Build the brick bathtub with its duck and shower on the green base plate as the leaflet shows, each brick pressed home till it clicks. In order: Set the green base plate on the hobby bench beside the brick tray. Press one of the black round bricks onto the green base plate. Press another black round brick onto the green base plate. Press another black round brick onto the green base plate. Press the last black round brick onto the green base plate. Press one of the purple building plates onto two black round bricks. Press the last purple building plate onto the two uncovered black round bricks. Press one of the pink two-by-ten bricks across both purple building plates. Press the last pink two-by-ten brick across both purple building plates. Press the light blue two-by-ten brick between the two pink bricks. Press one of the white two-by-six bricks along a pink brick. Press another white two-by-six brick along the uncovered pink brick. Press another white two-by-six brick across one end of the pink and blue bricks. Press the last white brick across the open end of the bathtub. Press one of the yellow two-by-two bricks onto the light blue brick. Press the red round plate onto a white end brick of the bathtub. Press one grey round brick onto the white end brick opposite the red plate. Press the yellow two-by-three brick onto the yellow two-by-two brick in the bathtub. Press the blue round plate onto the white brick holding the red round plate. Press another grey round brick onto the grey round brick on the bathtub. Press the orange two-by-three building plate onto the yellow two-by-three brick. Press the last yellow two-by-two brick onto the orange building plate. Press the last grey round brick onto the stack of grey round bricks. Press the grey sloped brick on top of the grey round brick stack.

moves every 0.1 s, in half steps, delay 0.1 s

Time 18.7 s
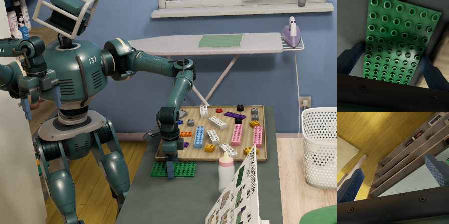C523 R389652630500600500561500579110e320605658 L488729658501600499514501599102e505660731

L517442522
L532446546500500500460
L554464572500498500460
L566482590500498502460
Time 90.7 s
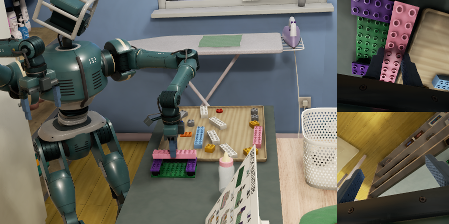C523 R389652630500600500561500579110e320605658 L490717665501600500514500599030e509651738

L500510500
L500518502
L501524504502500500500
L501532506
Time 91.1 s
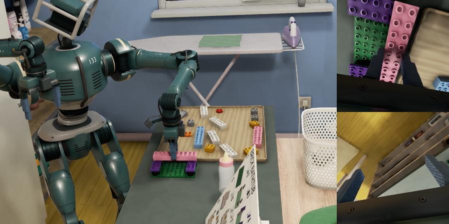C523 R389652630500600500561500579110e320605658 L490719665501600500514500599030e509652738

L501538506506500499500
L501538508
hold
hold
L501518504504500499500
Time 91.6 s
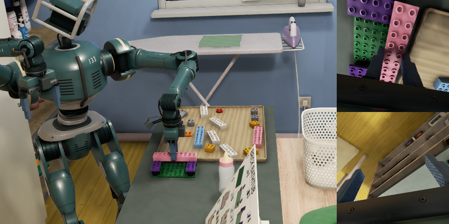C523 R389652631500600500561500579110e320605658 L490720665501600500514500599030e509653738

L500502500502500498500
L500498500
L500498500502500498511
hold
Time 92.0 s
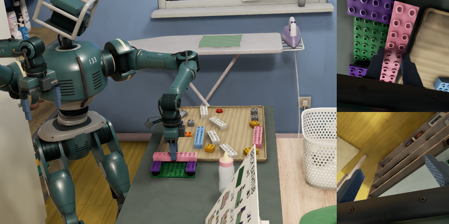C523 R389652630500600500561500579110e320605658 L490720665501600500514500599030e509653738

hold
hold
L502496500
L502476502500498500500
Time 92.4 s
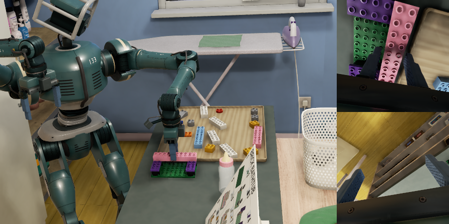C523 R389652630500600500561500579110e320605658 L490719665502600501514499599041e509653737

L509454505500494500500
L533448518500482500500
L561458532500466500509
L589480547500452502500
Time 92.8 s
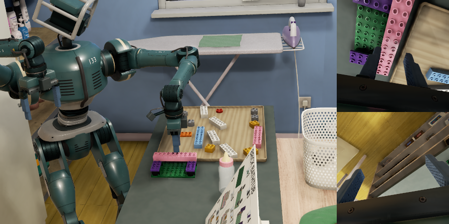C523 R389652630500600500561500579110e320605658 L495711668502600501505499600041e510649740

L604496555500442502500
L611506560500438500500e521500566
L613506562500438500500e516496562
L613506560500438500500
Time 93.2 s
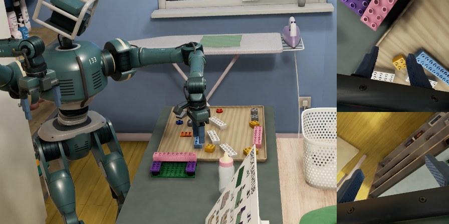C523 R389652630500600500561500579110e320605658 L517710679501600501464499593050e515649753

L613506560500438500500
L611508560500438500500
L611506560500438498500
L613506560500438498500
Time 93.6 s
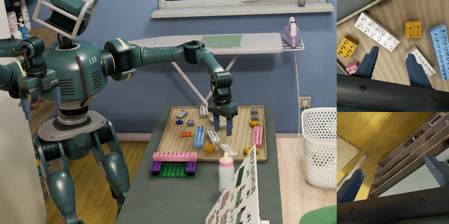C523 R389652630500600500561500579110e320605658 L541711692499600501426499567050e517650763

L611504558500440498500
L598506552500448500500
L582508544500456498500
L561516532500466498500
